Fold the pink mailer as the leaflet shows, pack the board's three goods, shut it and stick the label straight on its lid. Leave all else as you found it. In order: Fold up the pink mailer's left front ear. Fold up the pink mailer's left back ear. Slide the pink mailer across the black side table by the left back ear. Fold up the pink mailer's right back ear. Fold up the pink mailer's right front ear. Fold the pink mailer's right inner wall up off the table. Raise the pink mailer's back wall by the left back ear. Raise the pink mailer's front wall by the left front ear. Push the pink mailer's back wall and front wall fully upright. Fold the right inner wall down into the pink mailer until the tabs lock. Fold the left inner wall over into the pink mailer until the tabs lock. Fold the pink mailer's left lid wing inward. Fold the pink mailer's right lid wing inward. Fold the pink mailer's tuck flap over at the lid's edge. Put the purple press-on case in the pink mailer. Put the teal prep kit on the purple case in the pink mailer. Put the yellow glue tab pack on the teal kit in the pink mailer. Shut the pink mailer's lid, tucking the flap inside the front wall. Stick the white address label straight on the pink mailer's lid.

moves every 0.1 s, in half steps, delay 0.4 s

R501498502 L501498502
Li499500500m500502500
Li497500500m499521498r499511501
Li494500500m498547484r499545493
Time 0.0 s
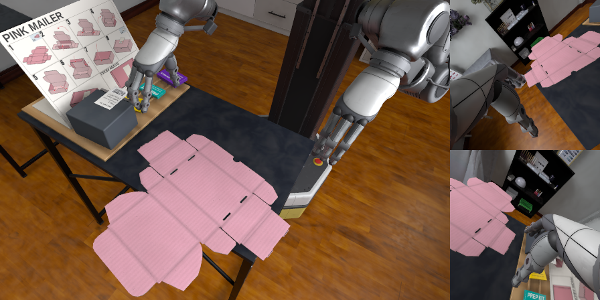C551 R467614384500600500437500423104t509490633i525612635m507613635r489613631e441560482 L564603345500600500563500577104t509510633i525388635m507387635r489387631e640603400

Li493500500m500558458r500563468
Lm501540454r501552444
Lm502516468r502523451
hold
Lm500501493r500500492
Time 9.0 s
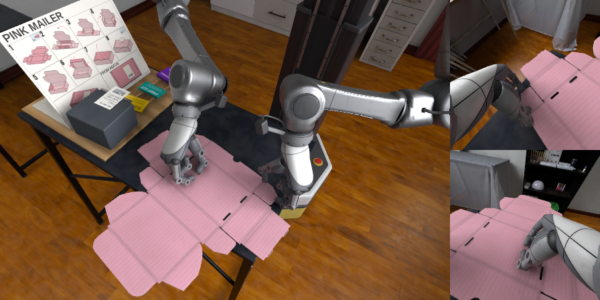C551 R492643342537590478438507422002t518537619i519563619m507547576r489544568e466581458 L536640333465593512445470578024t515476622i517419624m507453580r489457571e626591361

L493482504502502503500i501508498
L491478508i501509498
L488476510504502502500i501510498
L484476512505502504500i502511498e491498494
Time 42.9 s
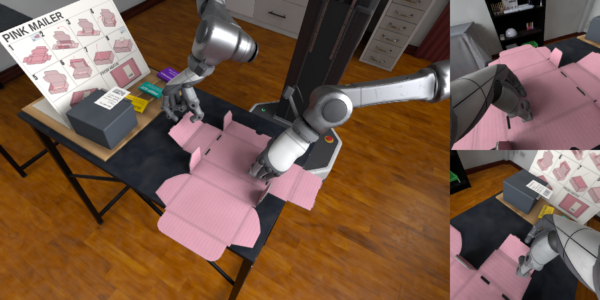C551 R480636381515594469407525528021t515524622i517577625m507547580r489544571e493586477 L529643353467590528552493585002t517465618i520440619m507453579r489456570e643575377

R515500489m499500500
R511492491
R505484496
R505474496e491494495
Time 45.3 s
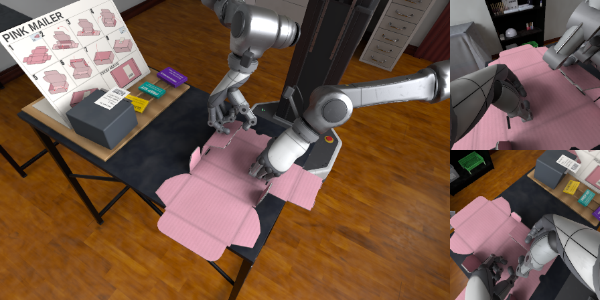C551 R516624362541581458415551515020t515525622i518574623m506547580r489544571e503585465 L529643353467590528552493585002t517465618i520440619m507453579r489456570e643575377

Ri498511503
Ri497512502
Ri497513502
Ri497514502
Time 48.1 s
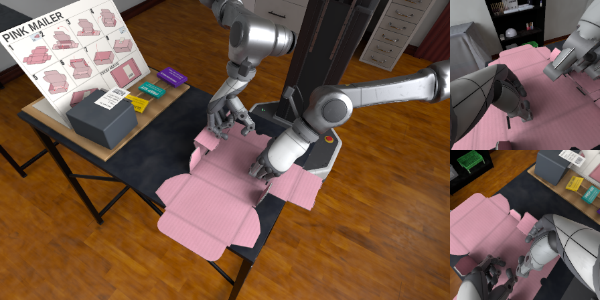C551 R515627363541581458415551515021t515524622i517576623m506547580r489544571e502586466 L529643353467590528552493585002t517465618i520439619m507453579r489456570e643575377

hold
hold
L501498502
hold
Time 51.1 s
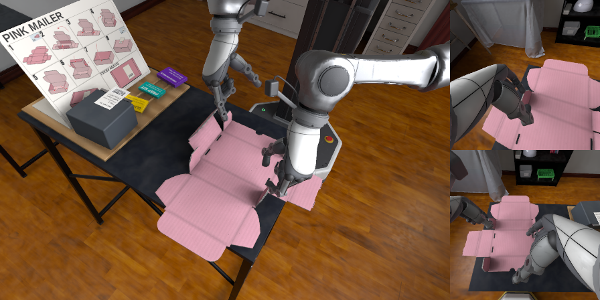C551 R517606373556583499438541433068t509494634i516608635m506547580r489544571e478573475 L531621330464591521470468590016t516472622i518426624m507453580r489457571e624566372

R516564491495466502500 L501528502508466490500
R509538496496480502500 L502520504
L502506504
hold
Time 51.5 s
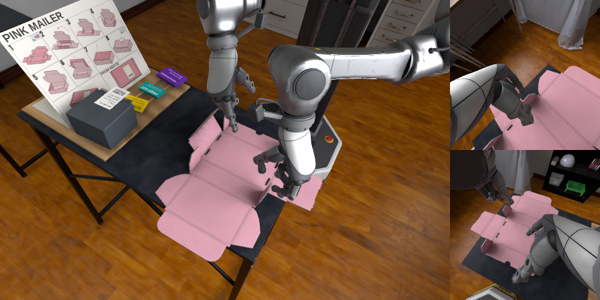C551 R520617374550585516466537414068t509494634i516608635m506547580r489544571e478572473 L530623328465592516430463562016t516472622i518426624m507453580r489457571e609565376

hold
hold
L503498501500498500500
R503498501 L503498501
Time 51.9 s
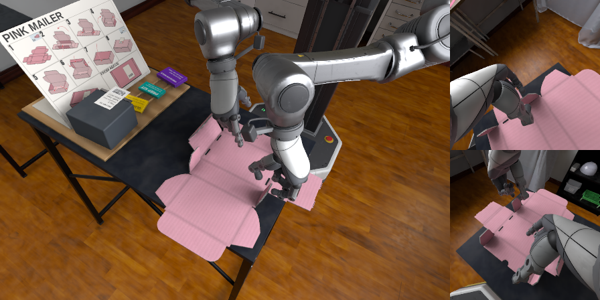C551 R521624373547586521476535409068t509494634i516608635m506547580r489544571e479573472 L530627328467593515423464553016t516472622i518426624m507453580r489457571e606564378

R505496502
hold
hold
hold
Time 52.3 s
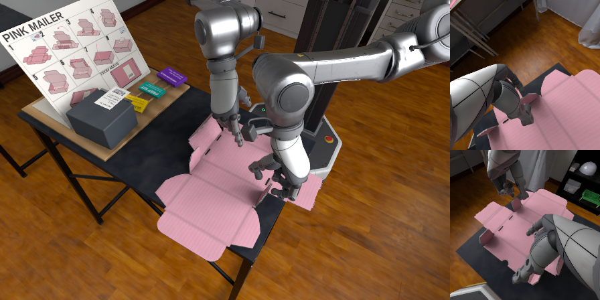C551 R521624373547586520476535409068t509494634i516608635m506547580r489544571e479573472 L530627328467593515423464553016t516472622i518426624m507453580r489457571e606564378

R501516502 L504510500t500496500i500503500
R499532503 L506520499t501495500i500505500
R500540504500498500500 L509526500t501495500
R501534502 L509524500500498500500t501495500i501505500
R502530504 L505516502t501495500i501505500
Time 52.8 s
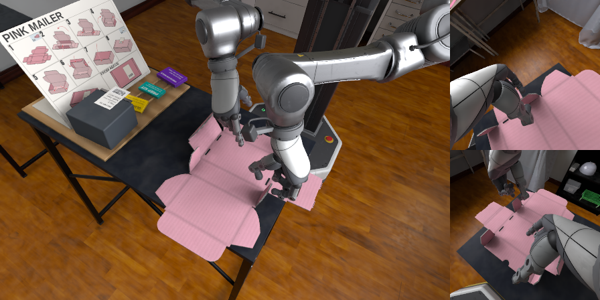C551 R521624373547586520476535409068t509494634i516608635m506547580r489544571e480573472 L530627328467593515423464553016t516472622i518426624m507453580r489457571e606565378

R500524504 L501508502t501495500i501505500
R500520504 L497500503t501495500i500505500
R500516504 L498500505t501495500i500505500
R501522506 Lt501495500i500505500
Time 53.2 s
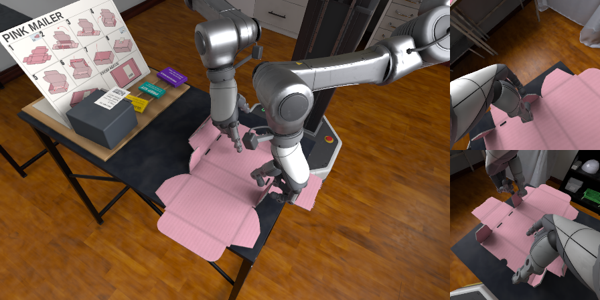C551 R521632373547586521477535409068t509494634i516608635m506547580r489544571e482576473 L532632328467593515422464552007t517466622i518432624m507453580r489457571e605566379

R502526508i498502500 L498504501t501495500i501505500
R502528508 Lt501495500i501505500
R502532510i497504499 L496502502t500499499i500501499
Ri496505498 Lt501493497i501507496m500500499r500499499
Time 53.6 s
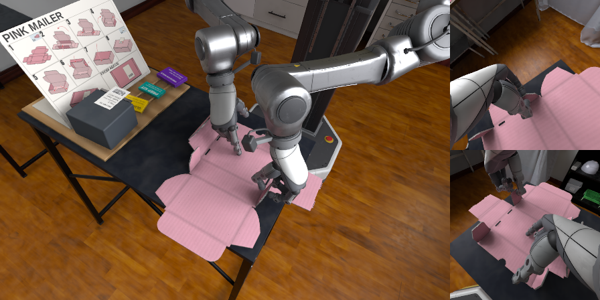C551 R520634373547586519477533408067t509494634i518607636m506547580r489544571e482577474 L531633329467593514422464552000t518459622i519437624m507453580r489457571e604566380

R502530510i495507498 Lt501487494i502513492m500500497r500500497
Ri495507497 Lt502483492i503516490m500500496r500500497
Ri494508497 Lt501484493r500500497
Ri494509496 Lt501484493i503517491m500500497r500500497
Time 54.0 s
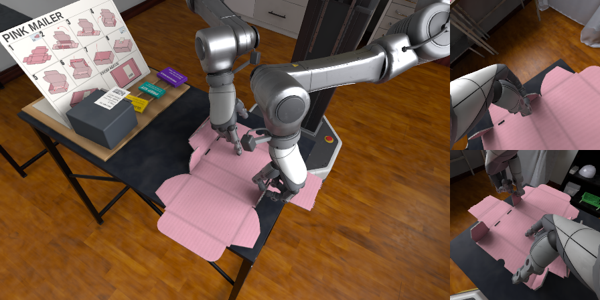C551 R520635373546587516476529407066t509494634i519604637m506547580r489544571e483577475 L531633329467593514422464552000t518457622i519440624m507453580r489457571e603566380

Ri493510496 L497500503497498503500t501485493m500500497r500500497
Ri493511496 L495498509492498506500t502485493m500500497r500500497
L501494517485494511500t502485493i502517490m500500497r500499497
Ri493512495 L509494524479492516500t502485493m500500497r500499497
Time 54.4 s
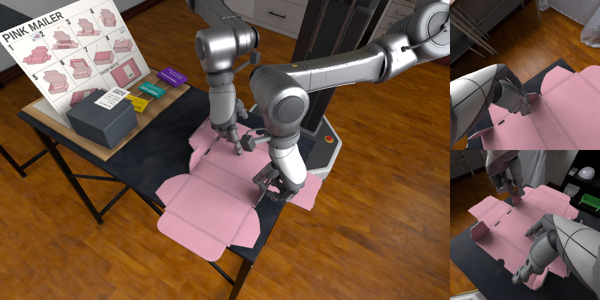C551 R520635373546588515477528407066t509494634i518604637m506547580r489544571e483578476 L531633329467593514422465552000t519455622i521440623m507453576r489456567e603566380

R502530510 L513498529476490520500t502485493m500500497r500499497e567546511
Ri492513495 L516502535474488521500t502485492m500499497r500499498
Ri492514494 L515508537474486521500t502485492
Ri492514494 L514514535474488521500t502484492m500499499r500498499e545552541
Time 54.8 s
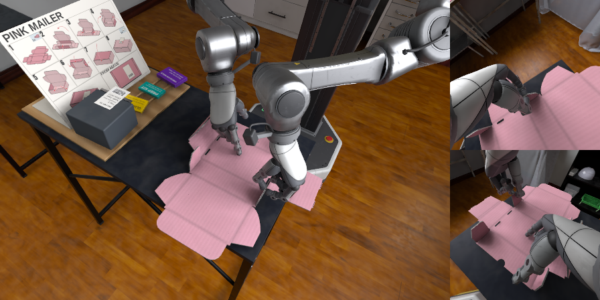C551 R520635373546588515477528407066t509494634i518604637m506547580r489544571e483578476 L531632330462592506422465552000t519455622i519440624m507453572r489456563e611571381

Ri492514494 L511518534481490515500t502484492m500499499e533548544
Ri492514494 L511520533489494509500t502484493e522540543
Ri493514493 L509524529t502484493e515532537
L510526526t502483492e511528533
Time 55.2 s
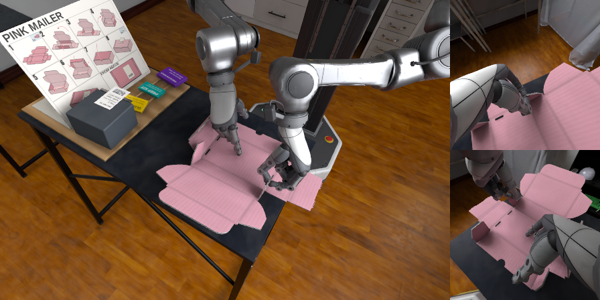C551 R521635373546588515477528407067t509494634i517605636m506547580r489544571e483578476 L534632335451586484422465552000t519456622i519440624m507452568r489455561e622581386

Ri493515493 L511528524t502483492e510526531
L507528521t502483492e507522530
L505524515t502483492
Ri493516492 L504520509t502482492
